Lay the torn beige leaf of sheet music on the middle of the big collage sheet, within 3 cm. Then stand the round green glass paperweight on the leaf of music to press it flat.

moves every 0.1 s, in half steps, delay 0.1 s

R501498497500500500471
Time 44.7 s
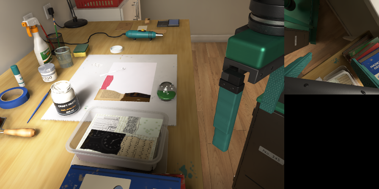C536 R543567319500600500420500440128e616458378

R489502504500492500500
R470504513500482500460
R448506520500476500460
R429508527500474500460
R416514534500472500460
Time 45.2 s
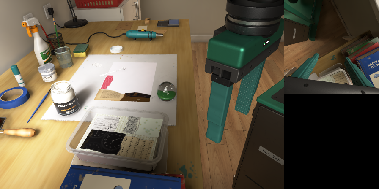C536 R535568322500600500429500430072e613459378

R410514538501472502469
R410518538501474502500
R407524537500474500500
R408532539500472500500
R413538535501472502500
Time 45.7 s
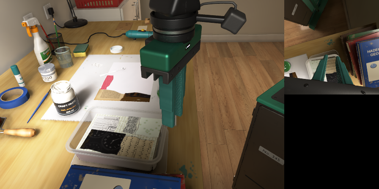C536 R510574333501600500449500414026e599467375

R422546532501474502500
R433552528501474502500
R448546522501476502500
R466536512500480500500
R481522507500486500500
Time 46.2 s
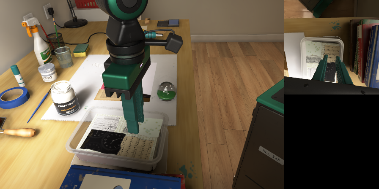C536 R492586341500600500471500404026e584479373

R492510503
hold
hold
hold
hold
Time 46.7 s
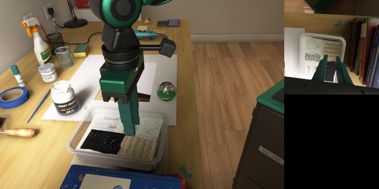C536 R490588342500600500476500403026e581481373

R503498497
hold
hold
R501502497
R501518497
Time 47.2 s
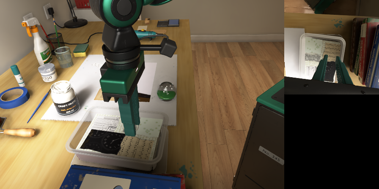C536 R491588341500600500475500403026e582481373

R499538498
R499554498
R499562498
R499554498
R499536498
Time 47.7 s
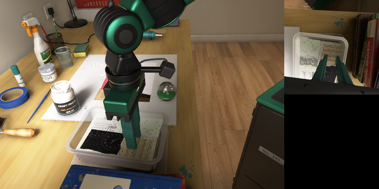C536 R490601341501600500475500403026e578485372

R502526499
R502520499
R502510499
hold
hold
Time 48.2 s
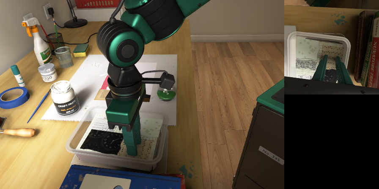C536 R490606341500600500475500403026e577487371

R502504499500500500495
hold
hold
hold
hold
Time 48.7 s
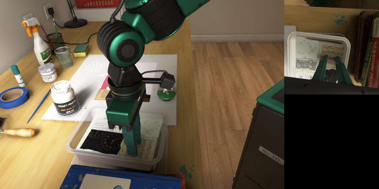C536 R490606341500600500475500403026e577487371

R501504497500500500495
hold
R503504497500500500495
hold
R504504499500500500496
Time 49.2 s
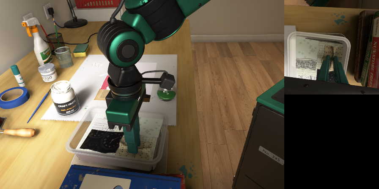C536 R490606341500600500475500403013e577487371

hold
R501504497500500500497
hold
R502504499500500500497
hold
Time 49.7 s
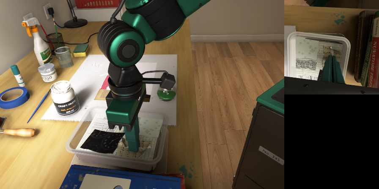C536 R490606341500600500475500403001e577487371

hold
R502504499500500500504
hold
hold
hold
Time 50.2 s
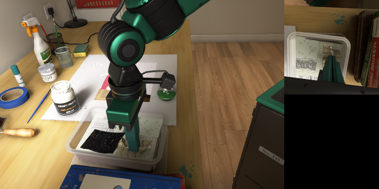C536 R490606341500600500475500403001e577487371

hold
hold
R508490497e495504504
R511474496
R512450498
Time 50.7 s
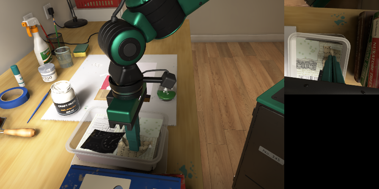C536 R491604341500600500475500403002e577486371

R506438506
R503442514
R500458519
R500476513
hold
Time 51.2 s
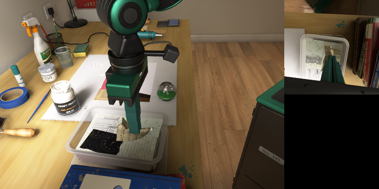C536 R492591344499600500475499403002e582480373

R502500499
hold
hold
hold
R498500520500498500500
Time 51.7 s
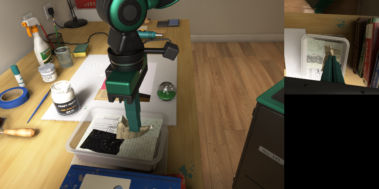C536 R492591344500600500475500403002e582480374

R497498546
R492498573500496500500
R491498590
R489498601500496500500
R490498603
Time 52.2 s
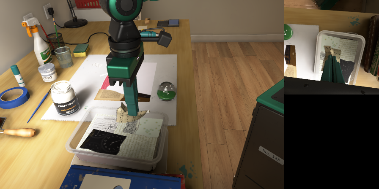C536 R490591362500600500478500403002e582478380

R490500610502498499500
R489498608502496499500
R489498608
R488498606500498500500
R489498608500496500500
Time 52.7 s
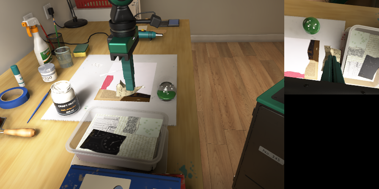C536 R487591391500600500481500402002e581476391

R489498608
R490498605
R490500603503496501500e465530552
R489506608e462536554
R490516603500496500500e457542560
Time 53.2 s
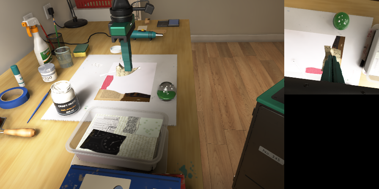C536 R483591421500600500484500401002e578478403

R492540592
R493562577
R494576549
R499578526
R501564508
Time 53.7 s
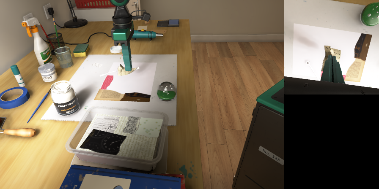C536 R481606441501600500485500401002e570486413

R501542502
R501528497
R503522497
R501512497
hold
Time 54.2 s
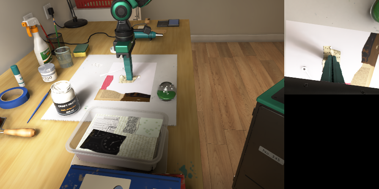C536 R481616442500600500485500401002e566491413

hold
R501504497500500500490
R501506497
R501508497500500500511
hold
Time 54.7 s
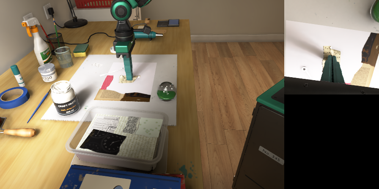C536 R481616442500600500485500401002e565491413

hold
hold
R504508499500500500513
hold
R504504499
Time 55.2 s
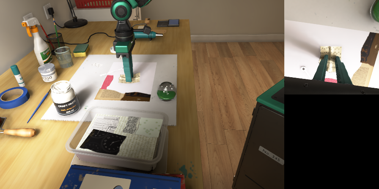C536 R481616442500600500485500401024e566491413

R504486499
R504462499500500500521
R506428494
R514412485500500500520
R534416465
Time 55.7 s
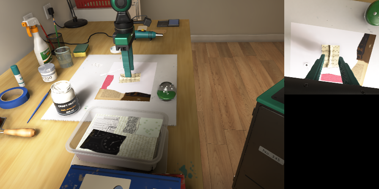C536 R482606441500600500485500401059e569487413

R555438447502500499521
R571464431
R578490426499500498504
R582500425e535472467
R578502426
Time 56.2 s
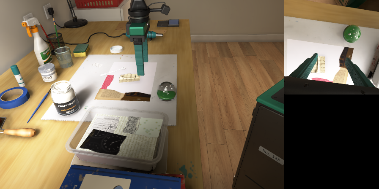C536 R499596425500600500485500401090e584472404

R574502427
R569502436
R555500447
R538500463
R519500481
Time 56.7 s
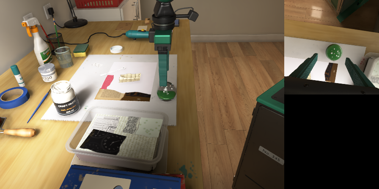C536 R516596409500600500485500401090e598463395

hold
hold
hold
R501520497
R501546497
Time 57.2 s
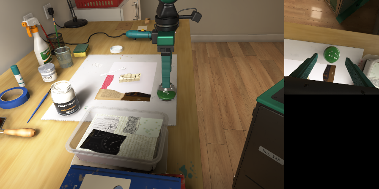C536 R517597407500600500485500401090e599462395

R499564498
R499566498
R501556497
R502540499e458532496
R502518499e470522498
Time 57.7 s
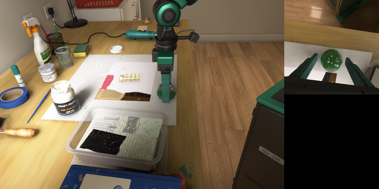C536 R517613407501600500485500401090e590468393

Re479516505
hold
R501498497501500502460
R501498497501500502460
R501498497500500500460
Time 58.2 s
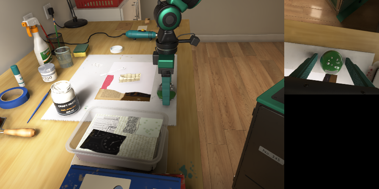C536 R517615407500600500485500401090e589469392

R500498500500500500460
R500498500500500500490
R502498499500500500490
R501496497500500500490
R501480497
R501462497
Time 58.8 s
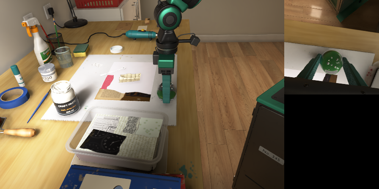C536 R517614407500600500485500401069e589469392

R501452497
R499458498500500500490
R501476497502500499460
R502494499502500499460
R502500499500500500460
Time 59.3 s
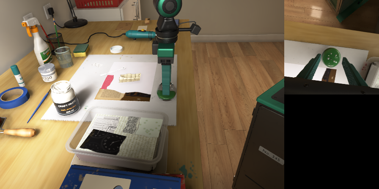C536 R517606407500600500485500401070e594466393

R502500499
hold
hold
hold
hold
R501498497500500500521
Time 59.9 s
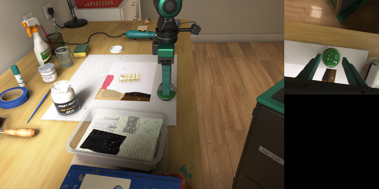C536 R517606407500600500485500401065e594466393

hold
hold
hold
hold
hold
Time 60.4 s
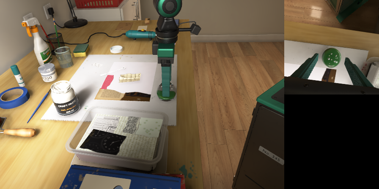C536 R517606407500600500485500401090e594466393

R502500499
R502516499
R500536500
R500542500
R502532499
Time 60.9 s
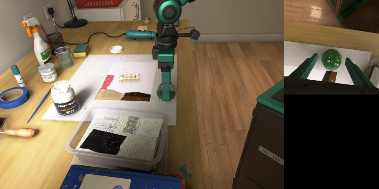C536 R517611408500600500485500401090e592467393

R502520499
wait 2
R501496497500500500460
R501498497500500500460
R499498498500500500460
hold
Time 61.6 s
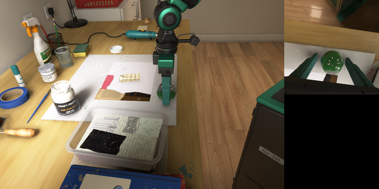C536 R517615408500600500485500401090e589469393

R501498497500500500460
R502498499500500500490
R502498499500500500490
R502498499500500500490
hold
R501498497
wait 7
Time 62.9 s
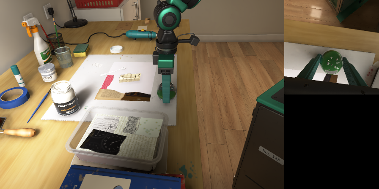C536 R517615408500600500485500401069e589469393

R499480498
R499462498
R501452497
R501456497
R501472497
hold
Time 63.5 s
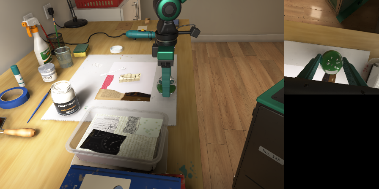C536 R517607408500600500485500401069e593466394

R502496499
hold
hold
hold
R487496511
R471494527
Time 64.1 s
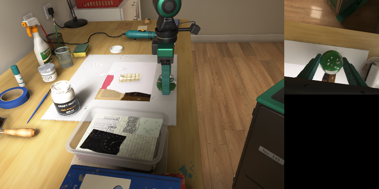C536 R517606408500600500485500401069e594466394

R455494546
R441492557e440542528
R434492566
R429490569
R427490570
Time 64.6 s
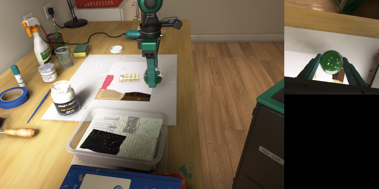C536 R504605420501600500485500401069e584472399

R427490570
R431496569
R439504562
R456524543
R476538523
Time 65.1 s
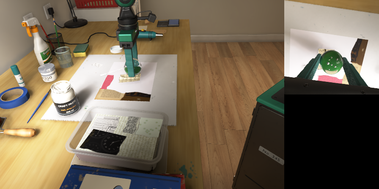C536 R486604438501600499485500401069e571484411

R489536506
R500524500
R503516497
R503514497
R501508497
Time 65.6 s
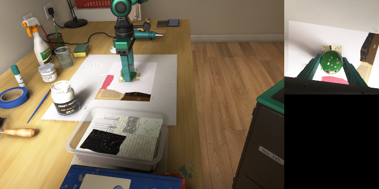C536 R481614443500600500485500401069e566490414

hold
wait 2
R503500497
R503502497500500500521
hold
hold
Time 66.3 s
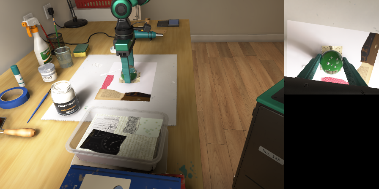C536 R481615443500600500485500401069e566491414

R501500497
R502494499
R502476499
R501456497
R501432497
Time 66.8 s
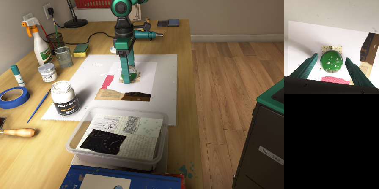C536 R481612443500600500485500401090e567490414

R502414499
R502408499
R501412497
R501432497
R501452497
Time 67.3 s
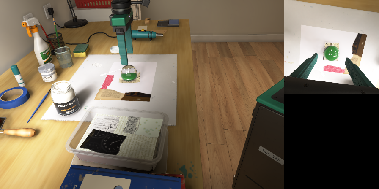C536 R481591443500600500485500401090e574482415

R502474499
hold
R501500497
hold
hold
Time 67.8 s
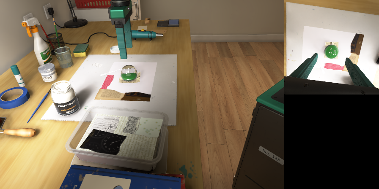C536 R481586443500600500485500401090e575480416

hold
hold
hold
hold
hold
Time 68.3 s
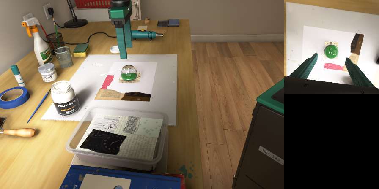C536 R481586443500600499485500401090e575480416

hold
hold
hold
hold
hold
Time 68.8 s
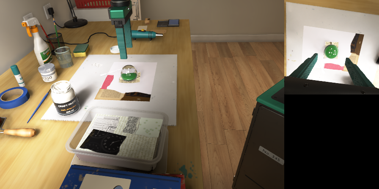C536 R481586443500600499485500401090e575480416

done
